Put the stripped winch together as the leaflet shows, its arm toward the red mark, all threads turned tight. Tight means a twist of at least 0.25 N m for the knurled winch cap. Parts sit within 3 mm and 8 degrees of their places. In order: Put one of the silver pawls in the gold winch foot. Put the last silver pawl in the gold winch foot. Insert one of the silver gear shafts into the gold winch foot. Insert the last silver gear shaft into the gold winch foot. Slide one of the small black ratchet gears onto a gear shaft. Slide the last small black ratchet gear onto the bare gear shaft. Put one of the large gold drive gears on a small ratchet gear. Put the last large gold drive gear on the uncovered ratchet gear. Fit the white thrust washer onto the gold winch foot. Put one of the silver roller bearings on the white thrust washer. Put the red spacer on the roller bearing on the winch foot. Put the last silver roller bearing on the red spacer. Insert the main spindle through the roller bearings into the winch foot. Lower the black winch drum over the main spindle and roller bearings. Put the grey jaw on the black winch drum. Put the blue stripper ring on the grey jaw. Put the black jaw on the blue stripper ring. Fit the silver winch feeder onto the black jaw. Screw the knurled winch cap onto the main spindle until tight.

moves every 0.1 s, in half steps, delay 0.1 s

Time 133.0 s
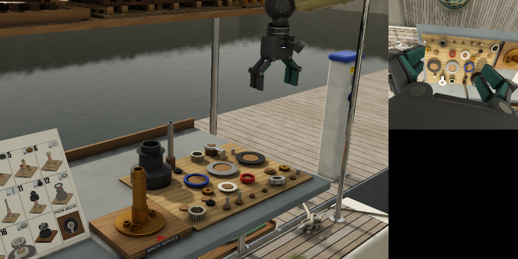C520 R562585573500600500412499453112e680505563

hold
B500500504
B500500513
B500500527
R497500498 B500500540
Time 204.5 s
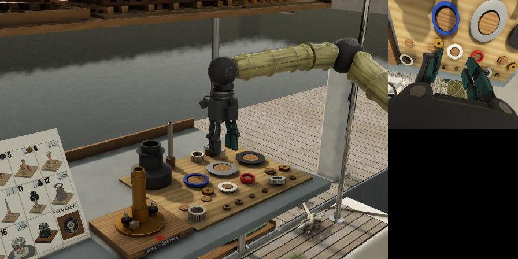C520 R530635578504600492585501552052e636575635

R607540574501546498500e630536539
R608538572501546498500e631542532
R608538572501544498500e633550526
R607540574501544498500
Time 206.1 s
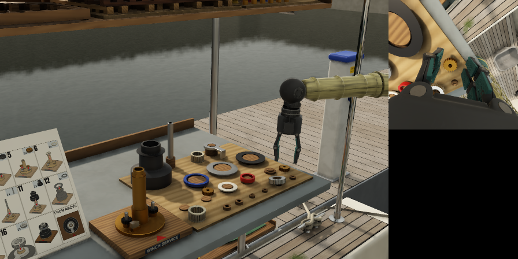C520 R585660616498600491597500475052e704602645

hold
R498506499
R497518498
R496526500
R497524501
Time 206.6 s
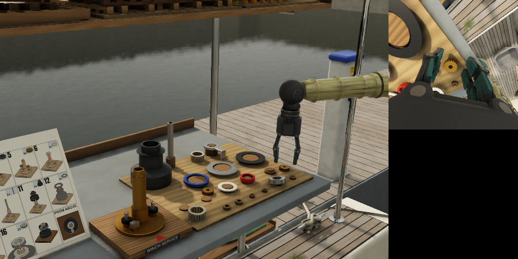C520 R585662616498600492597500476052e704602645

R500516500
R503508499
hold
hold
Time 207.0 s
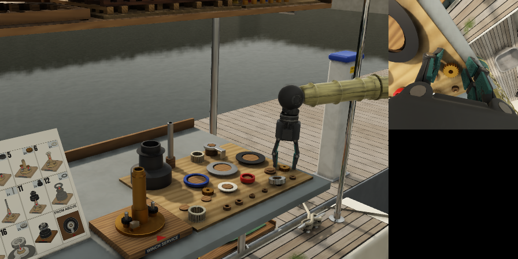C520 R585666616498600492597500476052e704603646

R499498497500500500480
hold
hold
hold
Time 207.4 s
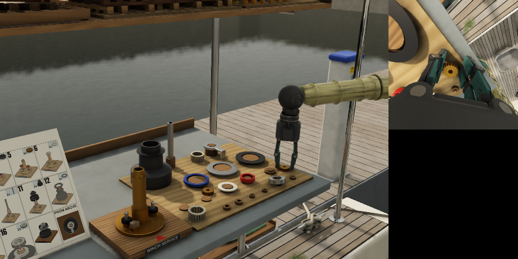C520 R585666616498600491597500476035e704603646

hold
R500500500500500500496
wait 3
R498484496
R494470494e495500501
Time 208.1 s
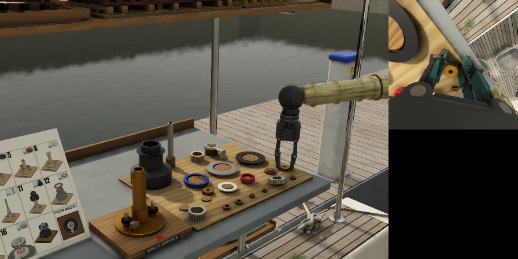C520 R585665616498600491597500476036e704603646

R479466481500504500500e473486503
R459470462500508500500e449470505
R432472442502510501500e418454506
R414480425500514500500e394446503
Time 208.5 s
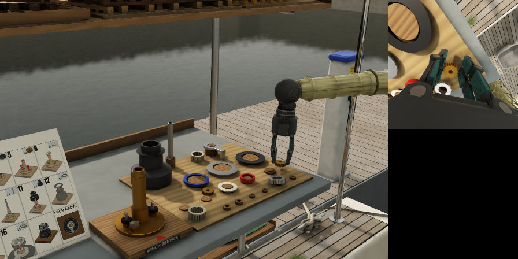C520 R579659611497600492596500472036e698600646

R404482414500516500500e376444498
R399482411499518502500
R398482408499518502500
R397482410499518502500e371454476
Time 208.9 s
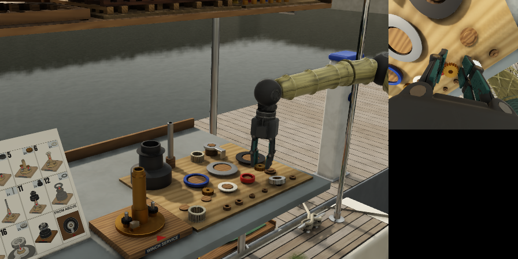C520 R558655593497600492592500460036e673587646

R395480409499516502500e372460470
R395482409499516502500e374460462
R397482410499518502500e377464454
R398482408499518502500e382466448
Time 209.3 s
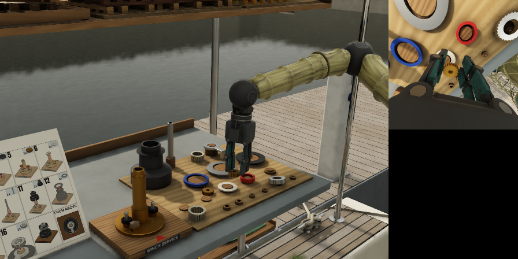C520 R536651574496600493586499449036e644577638

R397480410498518503500e386470441
R397480410498518503500e389474436
R399482411501518503500e391478429
R399482411501518503500e394482424
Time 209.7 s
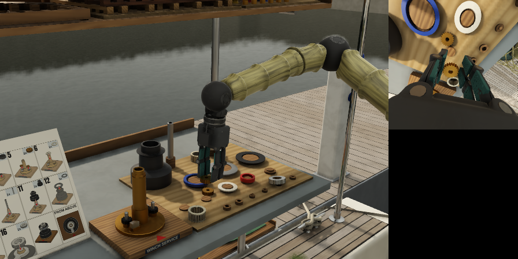C520 R514647554495600493578500438036e618571626

R398482413499518502500e398486420
R399480416499518502500e405488417
R409482422499516502500e418492422
R425488433501514503500e434498431
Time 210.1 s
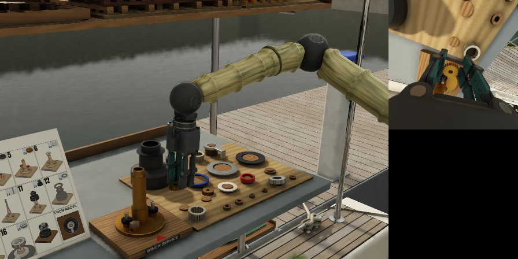C520 R492644536495600494570499428036e596567608

R444496453501510503500
R463504469499506502500
R480512486499504502500
R493516496
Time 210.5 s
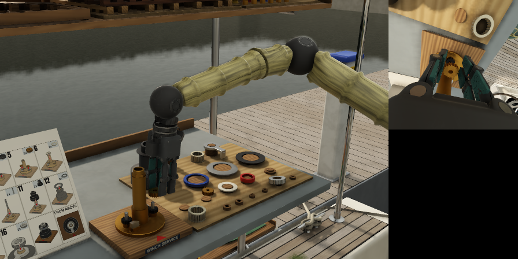C520 R481644526494600494565500424036e584567596

R498510499
R500502500
hold
R501498503
hold
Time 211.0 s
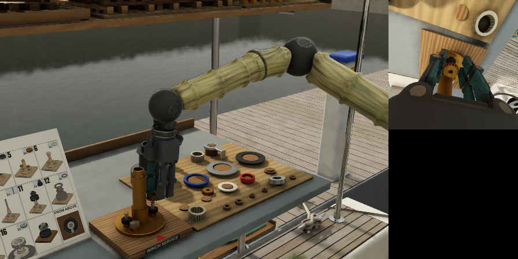C520 R481646526493600494564500423036e583568595

hold
hold
R500498500
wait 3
R498508499
R495516497
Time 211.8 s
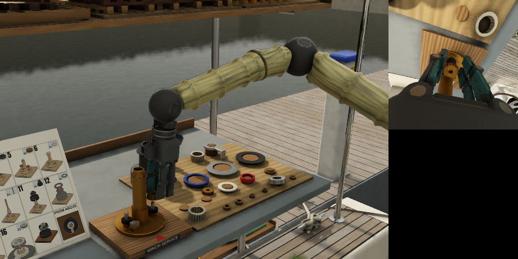C520 R481646526493600494564500423036e583568595

R495518497e493514500
R499516497
R501520498
R500524500
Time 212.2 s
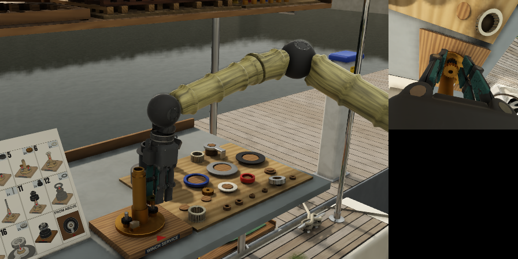C520 R480649526493600494564500423036e582570595

R500520500
R501512498
R501504498
hold
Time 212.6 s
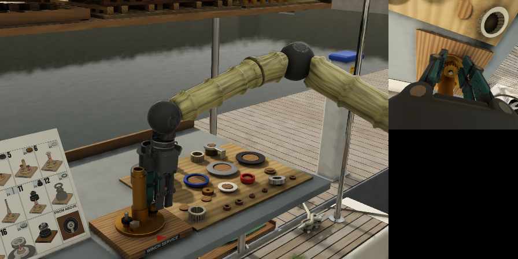C520 R480653526493600494564500423036e582572595

hold
R500502500500500500510
R500502500500500500508
hold
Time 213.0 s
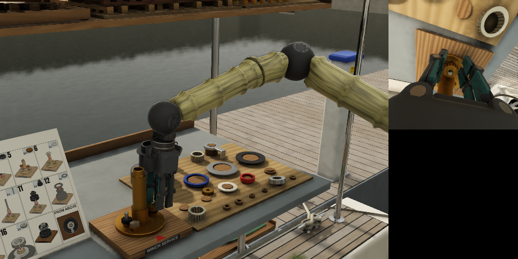C520 R480654526493600494564500423042e582572595

hold
R500498500
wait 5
R501500498
hold
hold
hold
R500486500
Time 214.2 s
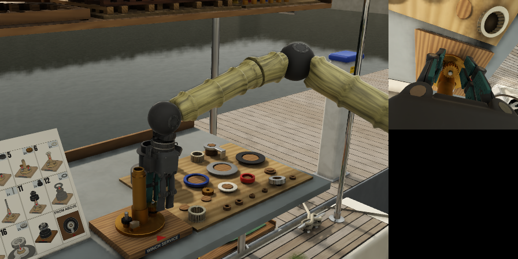C520 R480654526493600494564500423044e581572595

R502474501500498500504e505494503
R509468508499496502500e514492513
R520474521498490503500e527496529
R536488542494482506500e547506555
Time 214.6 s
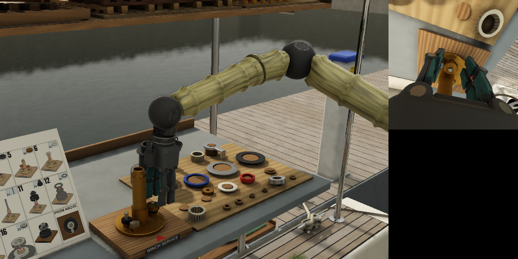C520 R481649526493600494566500424048e583570596

R550504557492474507500e564520577
R565514575488466509500e583536597
R577516586485460510500e600548607
R582516589485460510500e607554602
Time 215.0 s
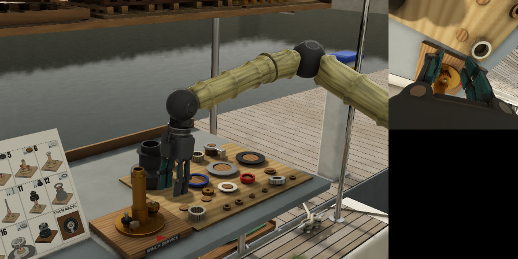C520 R491649538489598487578500438048e596574612

R580516588484460507500e606558589
R570514575485464505500e592552569
R556514563489472503500e575542550
R539516544493480500500
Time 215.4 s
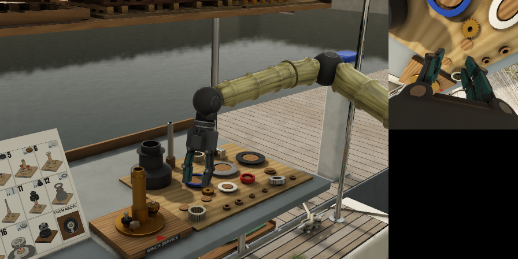C520 R508653557488595472593501463048e619585631

R524520526496486500500
R512522511
R502518504
hold
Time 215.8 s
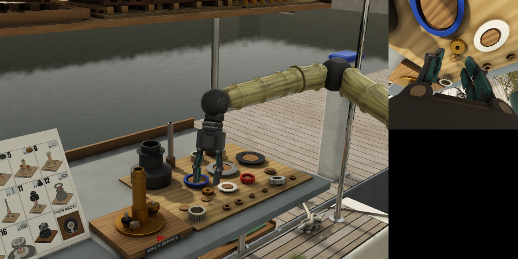C520 R514657563491594467596500473048e626591636

R499502497
hold
hold
R499508497
